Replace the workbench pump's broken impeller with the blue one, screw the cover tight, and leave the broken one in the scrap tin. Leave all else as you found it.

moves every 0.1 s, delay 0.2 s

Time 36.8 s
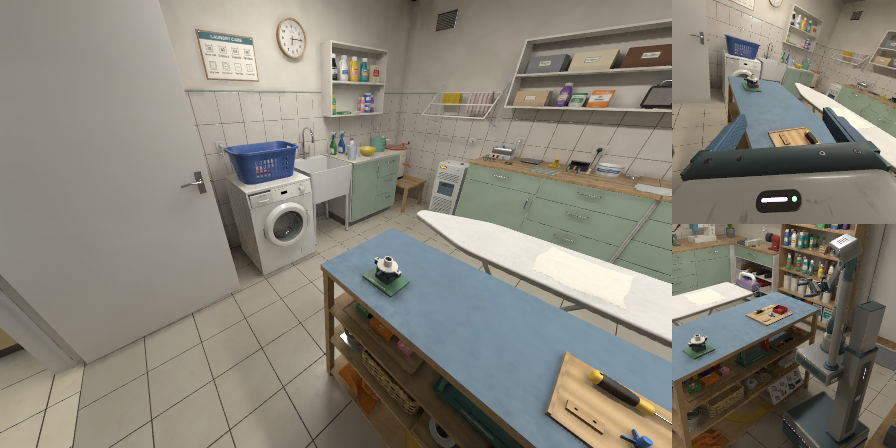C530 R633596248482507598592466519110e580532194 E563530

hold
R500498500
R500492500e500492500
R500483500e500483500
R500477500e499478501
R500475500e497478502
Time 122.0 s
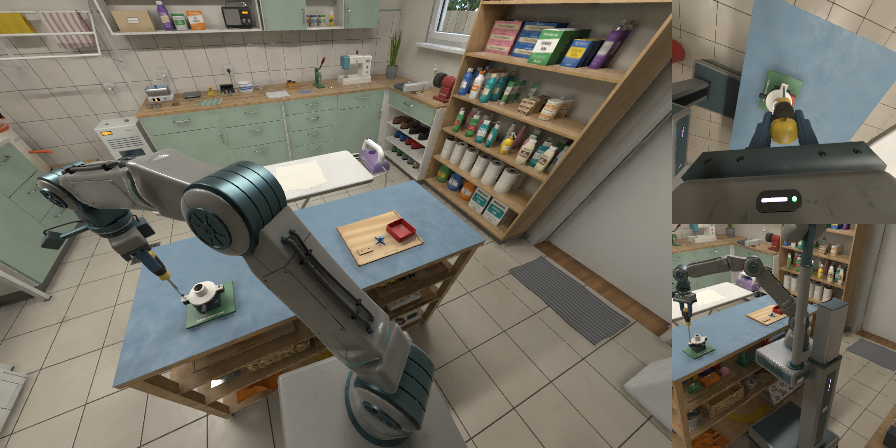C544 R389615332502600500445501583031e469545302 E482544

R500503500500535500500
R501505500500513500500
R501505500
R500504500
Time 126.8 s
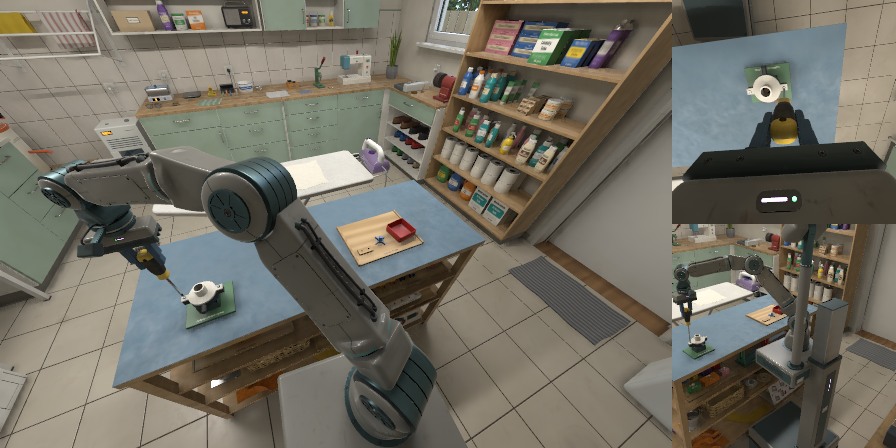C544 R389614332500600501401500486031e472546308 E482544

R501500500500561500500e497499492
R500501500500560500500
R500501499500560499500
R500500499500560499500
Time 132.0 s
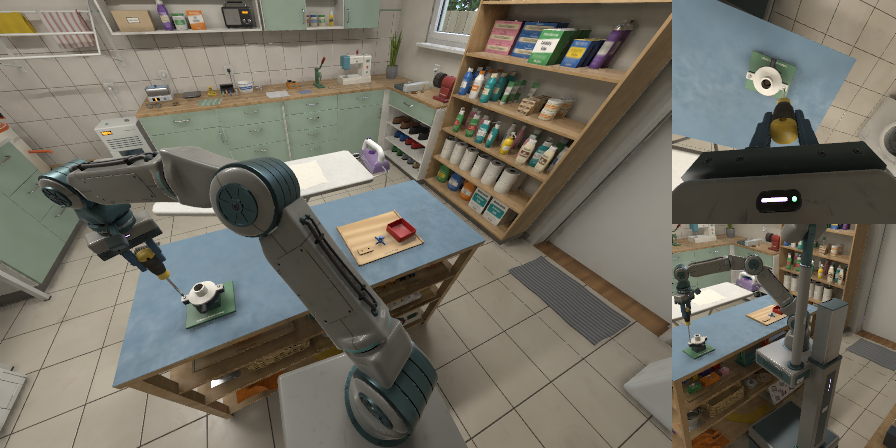C544 R389614332500600501417500445031e473547311 E482544

R501500500500560499500
R500500500500561500500
R501500499500561500500e497498492
R501500499500560500500
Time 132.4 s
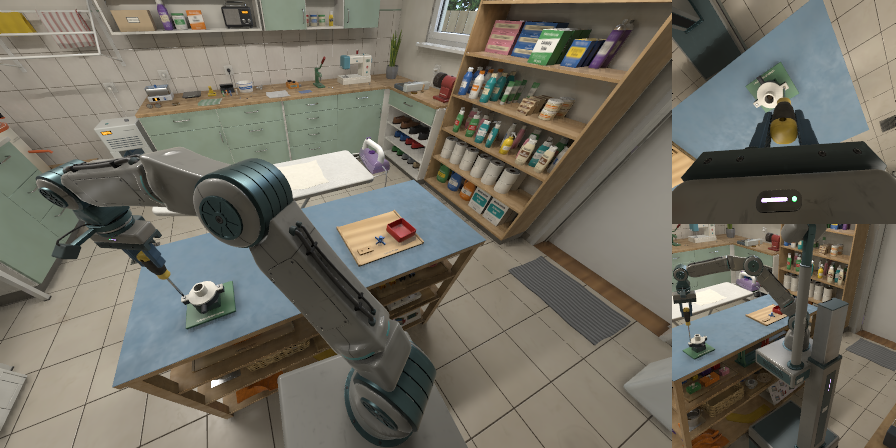C544 R389614332501600501405501531031e471546306 E482544

R500500500500560500500
R500500499500560500500
R500502499500556499500
R500504500500536499500
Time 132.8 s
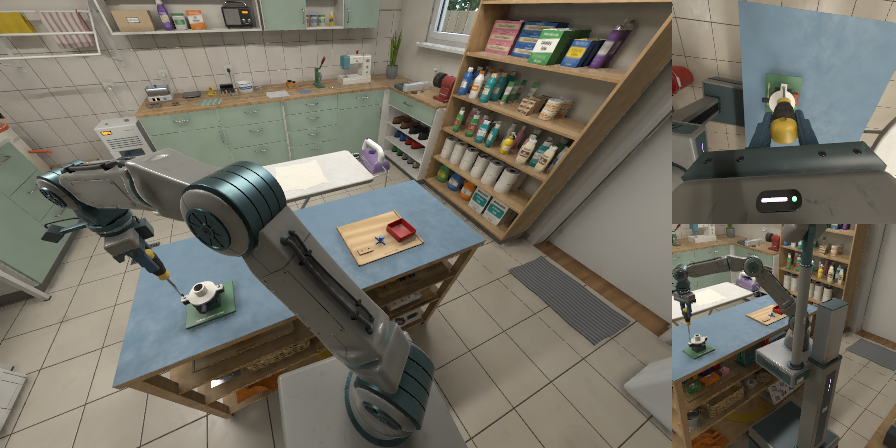C544 R389614332501600500464500593031e470545302 E482544

R500506501
R501505501500502500500
R501505500
hold
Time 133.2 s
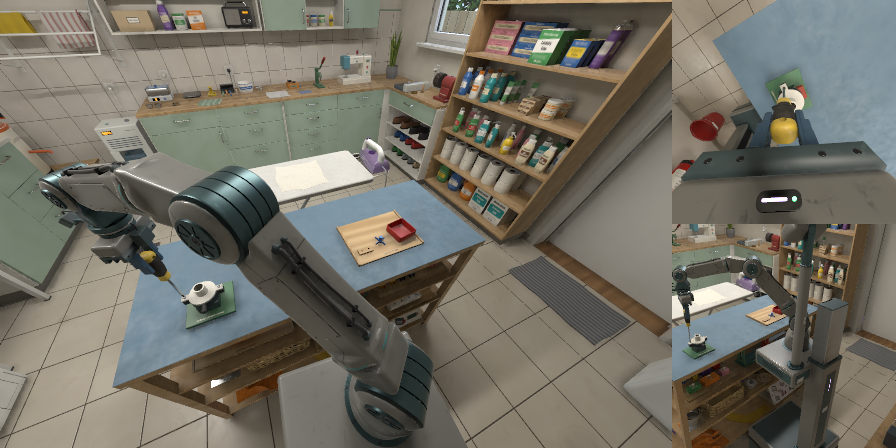C544 R389616332502600500496500600031e468545300 E482544

hold
hold
R500504501500475500500
R500504501500450500500
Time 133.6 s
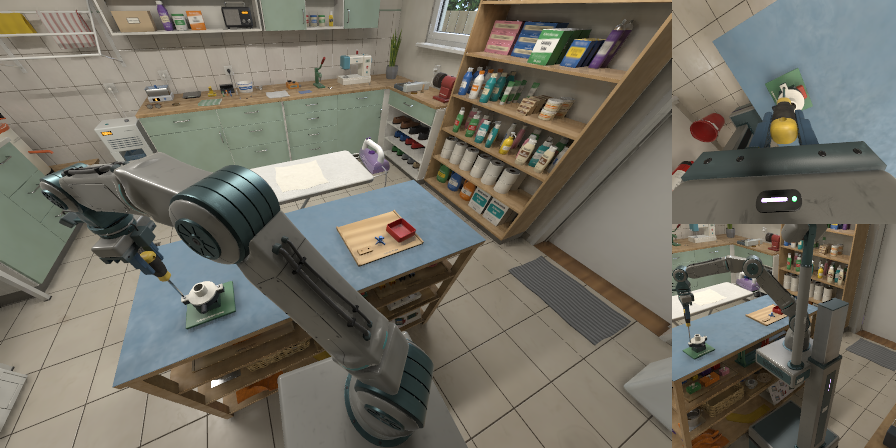C544 R389616332501600500492500600031e468545300 E482544

R500503501500439500500
R501503501500439500500
R500504501500439500500e506503515
R500504501500438500500
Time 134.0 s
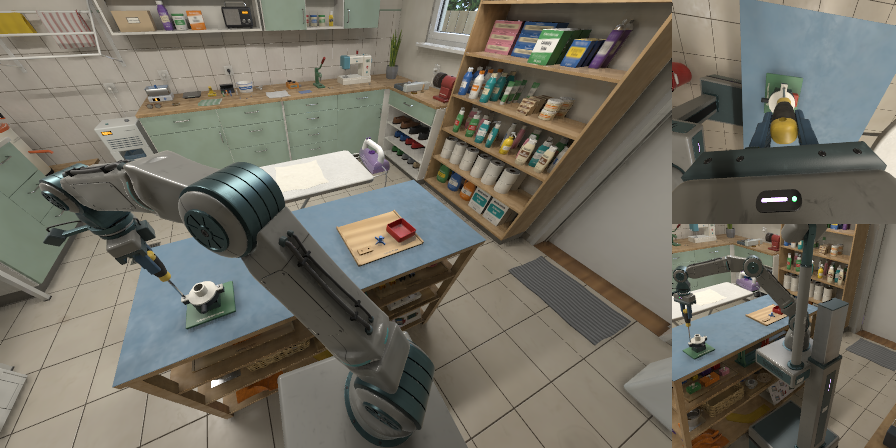C544 R389616332501600501426500567031e470545304 E482544

R500504502499438500500
R500504501500439500500
R500504500500439500500
R500504500500438500500
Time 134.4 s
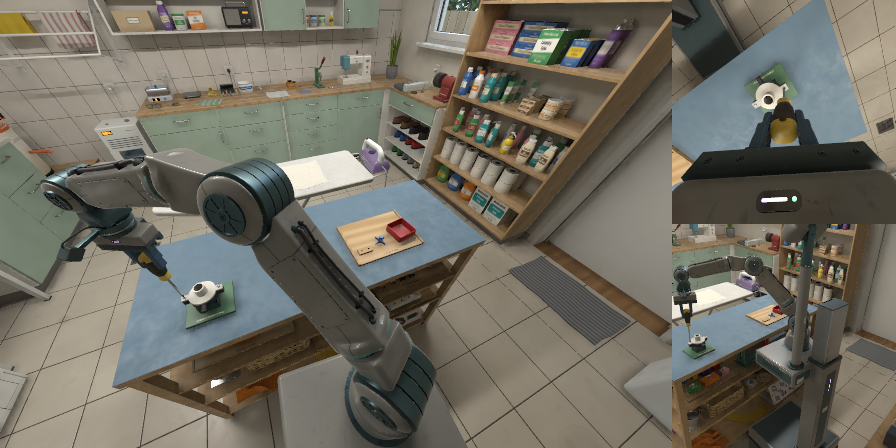C544 R389616332500600501401500484031e472546309 E482544

R499504501500438500500
R500504501500438500500
R500504500500439500500e504507517
R500504500500439501500e504508518
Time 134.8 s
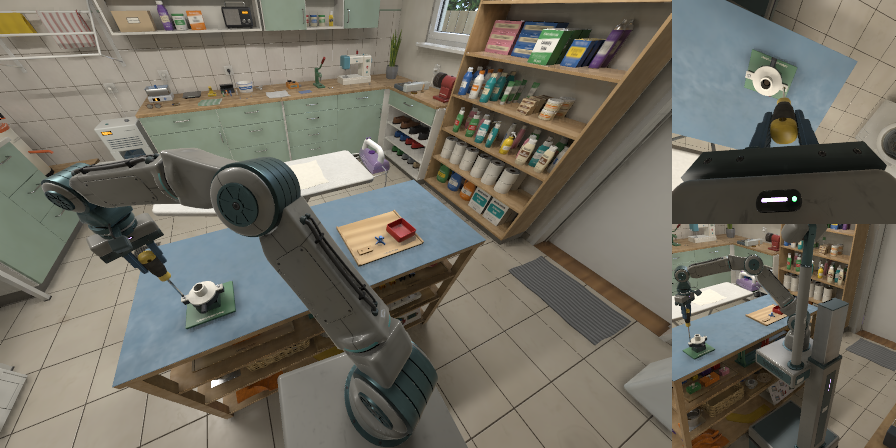C544 R388616332499600501451500413031e474548314 E482544

R500504501500438501500e503509517
R500504500500438501500
R500504500500439501500
R500504500500439501500
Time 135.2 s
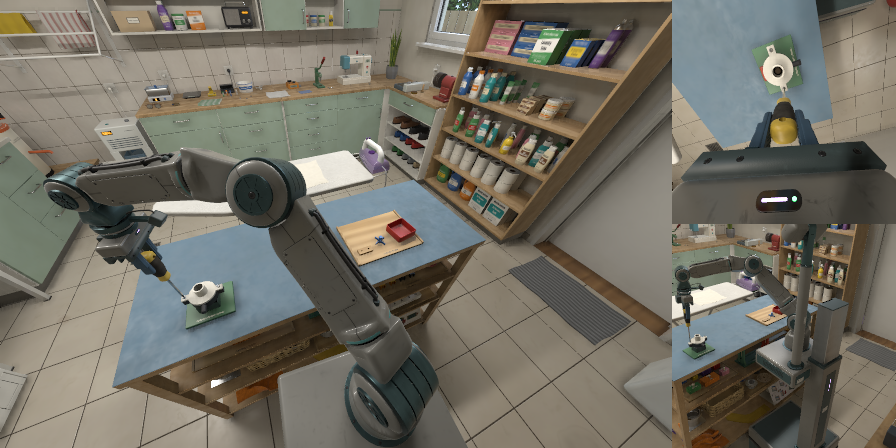C544 R388616332499600500548500412031e475551321 E482544

R500504500500438500500
R500504500500438500500e500514516
R500504501500439501500
R501503502499443501500
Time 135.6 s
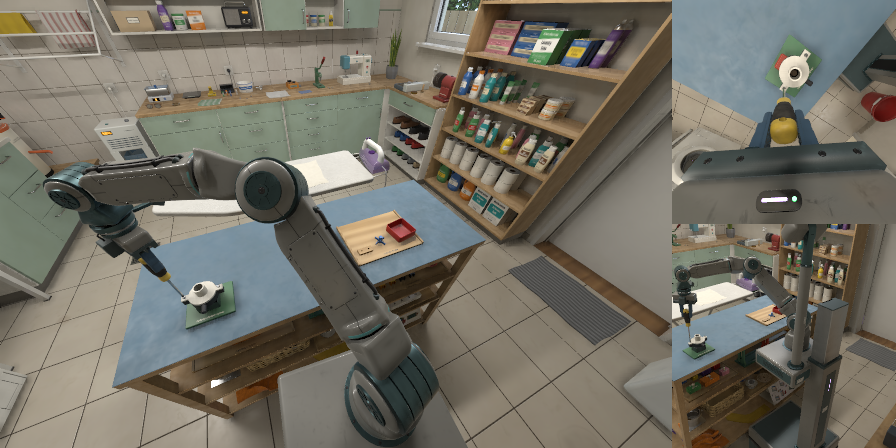C544 R388616332500600499596500472031e476555326 E482544

R501497501499463501500
R500492500500489500500
R500491500500522500500
R500496500500547499500
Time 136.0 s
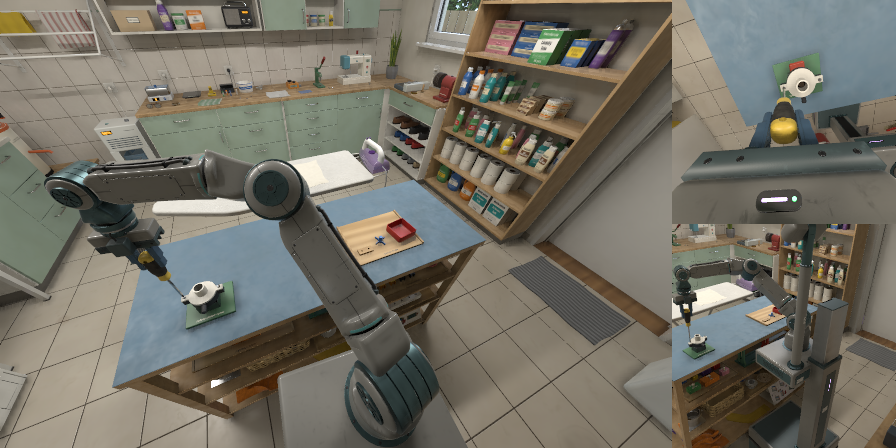C544 R389615332500600498597500524031e476558328 E482544

R500499500500558499500
R499499500500560499500e500491490
R500499499500560499500
R500500500500560500500
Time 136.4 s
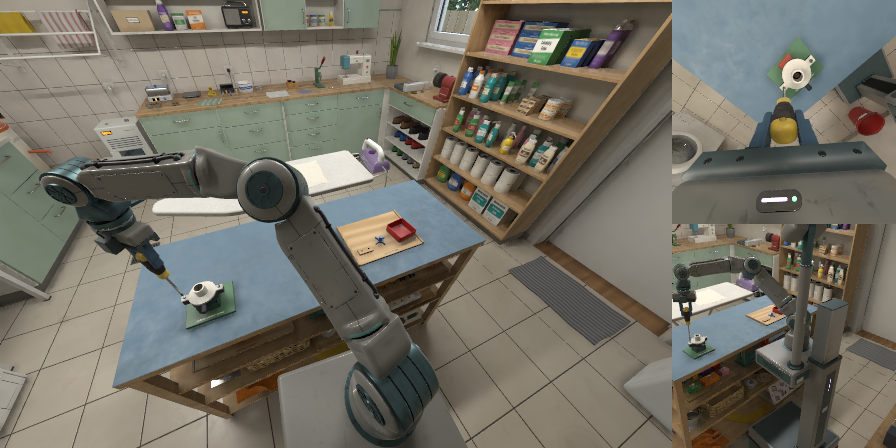C544 R388614332499600499586500448031e476554324 E482544

R500500500500560500500
R500499500500560499500
R500500501499560499500
R500500501500561500500e498495489
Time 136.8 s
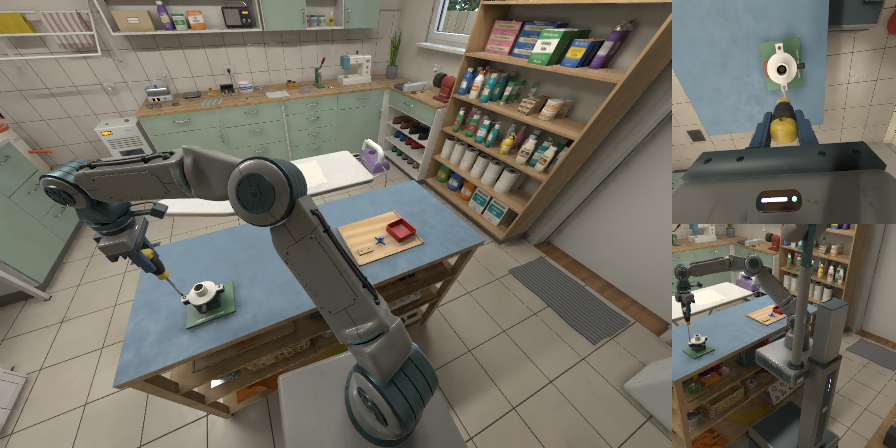C544 R388614332499600500514500401031e475550318 E482544

R501500501500561500500
R501499500500560499500
R501500500500560499500
R501500500500560499500
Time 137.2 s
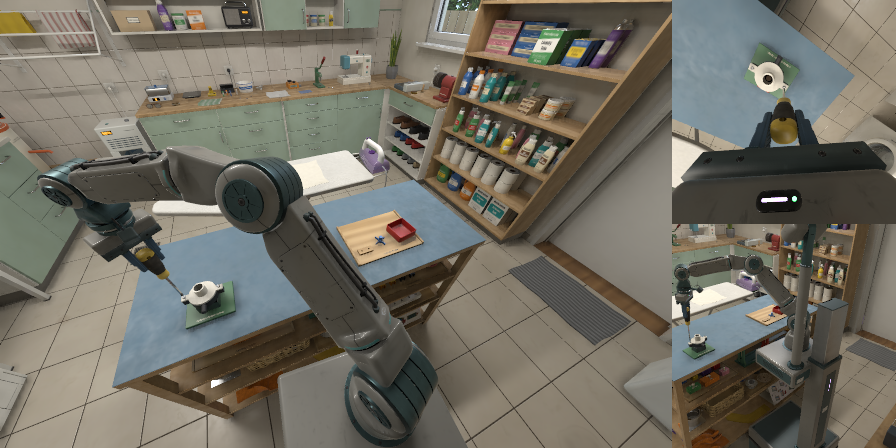C544 R388614332500600501431500428031e474547313 E482544

R501500500500560500500
R500500500500560500500
R500500499500561500500
R501499499500561500500e497498493
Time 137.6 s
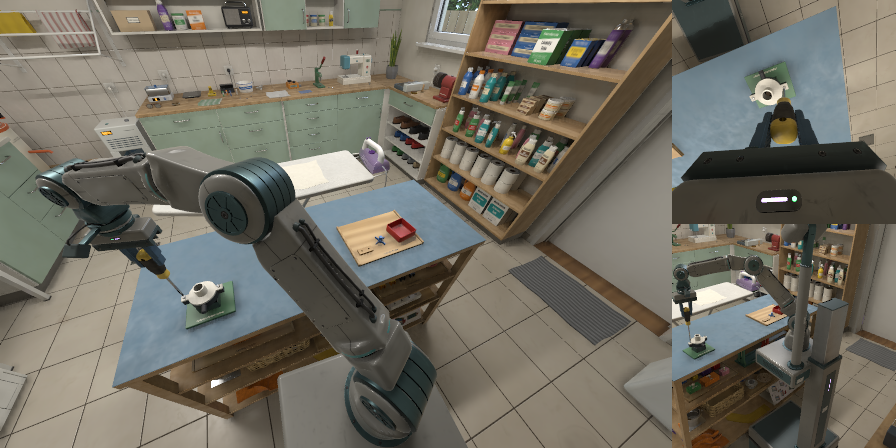C544 R389614332501600501400501508031e472546307 E482544

R501499500500560500500
R501500501500560499500
R500501499499560499500
R500502499500556500500
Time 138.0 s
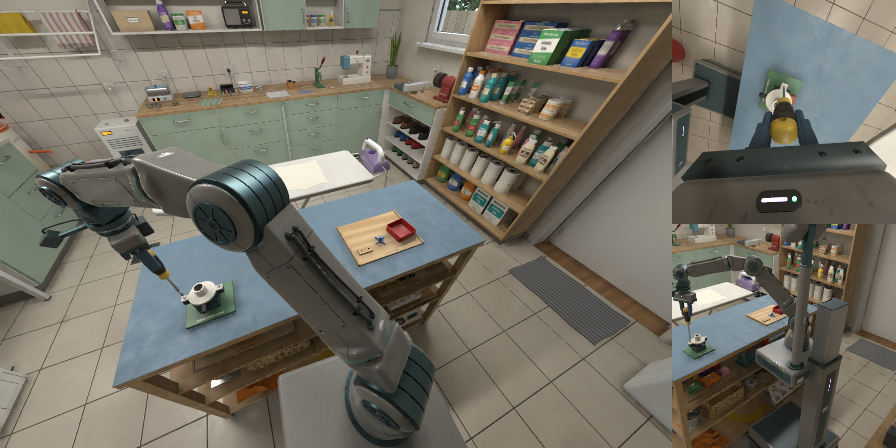C544 R389614332502600500444501583031e470545303 E482544

R500503500500536500500
R500505500
R500506500500502500500
R501504500
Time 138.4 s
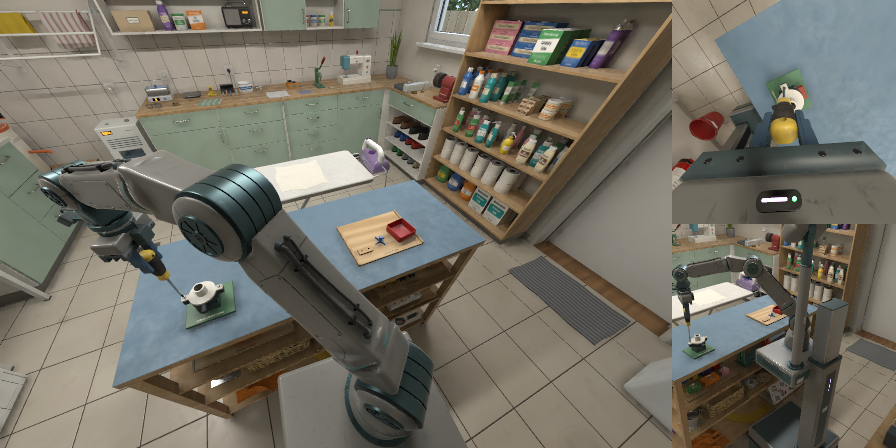C544 R389615332501600499495501600031e469545301 E482544

hold
R500504500
hold
hold
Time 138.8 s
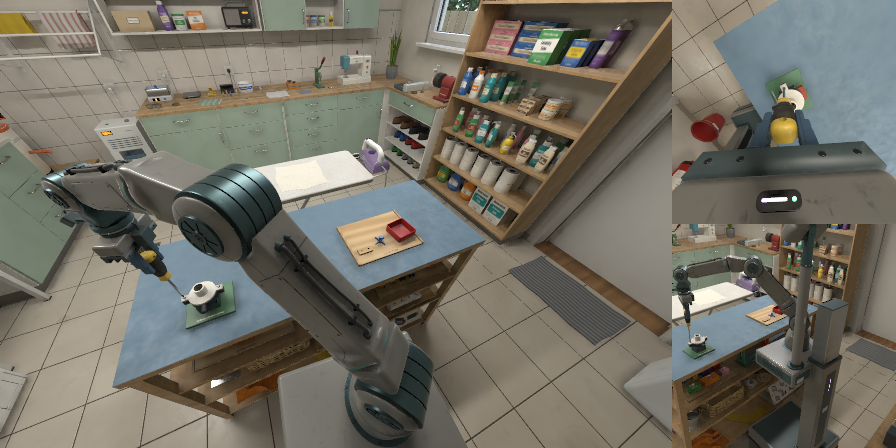C544 R389616332501600499496501600031e469545301 E482544

R500504500500475500500
R500504501500450500500
R500503501500440500500
R500504501500439500500
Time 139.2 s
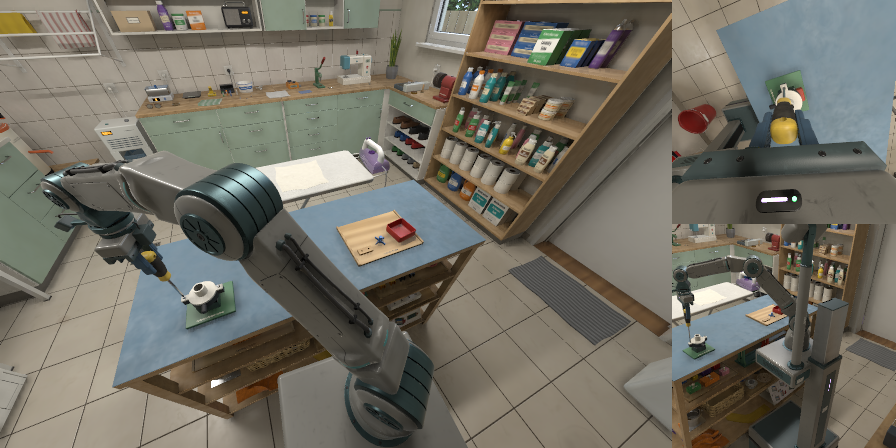C544 R389616332501600500462500592031e469545302 E482544

R500504501500438500500
R500504501500438500500
R500504501500439500500e505504516
R500504501500439500500
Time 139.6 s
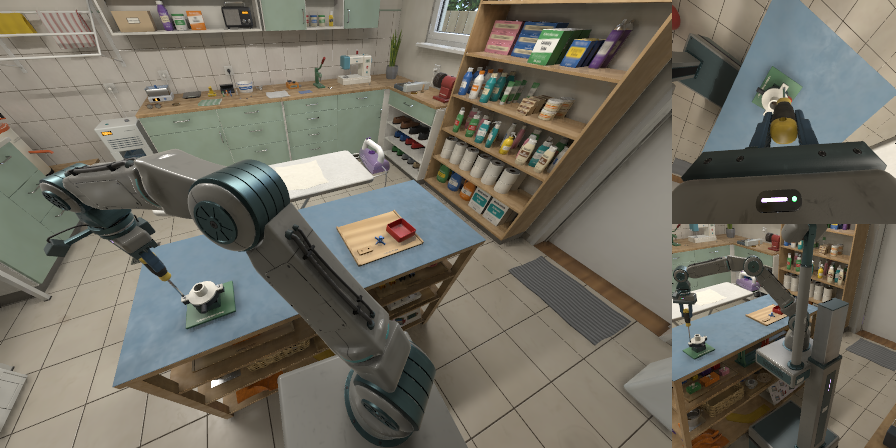C544 R389616332501600501404500528031e471546306 E482544

R500504501500439500500
R500504501500438500500
R500504501500438500500
R500504501500439500500
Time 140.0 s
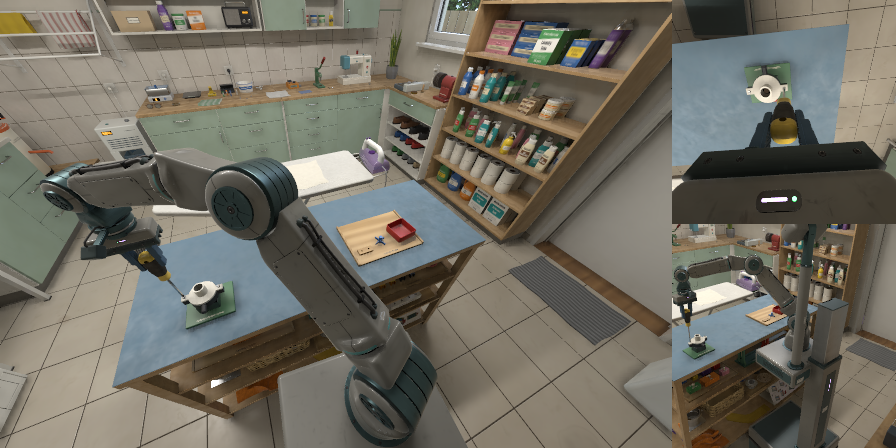C544 R388616332500600501418500443031e473547312 E482544

R500504500500439500500
R500504500500439501500e504508517
R500504500500438501500e504510518
R500504501500438500500e503510517
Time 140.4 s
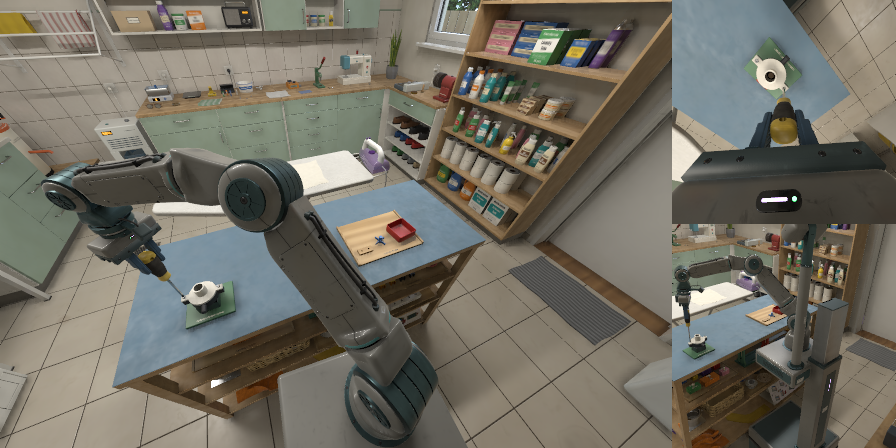C544 R388616332499600501493501400031e475550318 E482544

R500504500500439500500
R500504501500439501500
R501504501500438501500
R500504501500438501500
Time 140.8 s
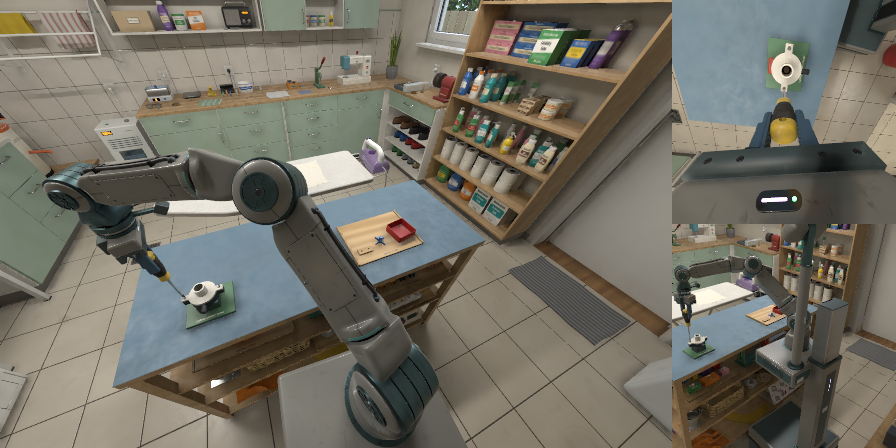C544 R388616332499600500574500433031e476553324 E482544

R500504501500439500500
R500503501500443500500e500515514
R501498501500464501500
R501492501499490500500
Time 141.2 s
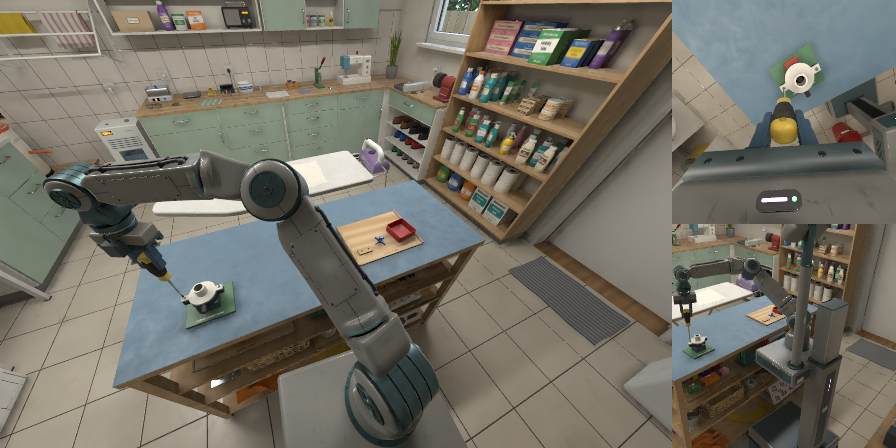C544 R388616332500600499599500514031e476558329 E482544

R500492500500522500500
R499496499500547500500
R500499500500558499500
R500499501500560499500
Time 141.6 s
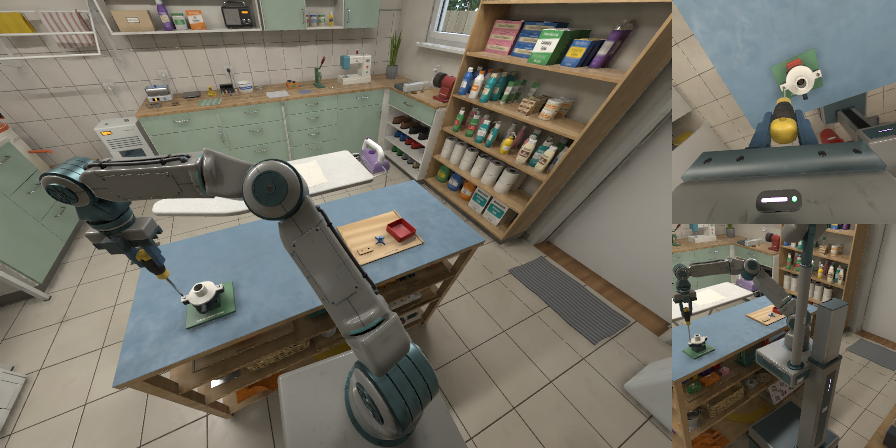C544 R388614332499600499600500490031e476556327 E482544

R500499500500560499500
R500499500500560499500e499492489
R500500500500560499500
R500500501500560500500
